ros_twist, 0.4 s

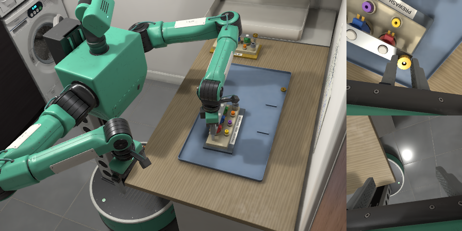R 440 -373 246, 0 0 -100, 0 -100 0, 110. L 533 17 110, 0 0 -100, 46 -89 0, 24. Base. Camera 956 -796 1161, -42 56 -72, 86 49 -12

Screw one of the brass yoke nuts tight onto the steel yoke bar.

right_twist: {linear: {x: 0.000, y: 0.000, z: 0.000}, angular: {x: 0.00, y: 0.00, z: 0.00}}
right_gripper: {position: 0.110}
left_twist: {linear: {x: -0.001, y: 0.002, z: 0.000}, angular: {x: 0.00, y: -0.01, z: -2.12}}
left_gripper: {position: 0.000}
cmd_vel: {linear: {x: 0.000, y: 0.000}, angular: {z: 0.000}}
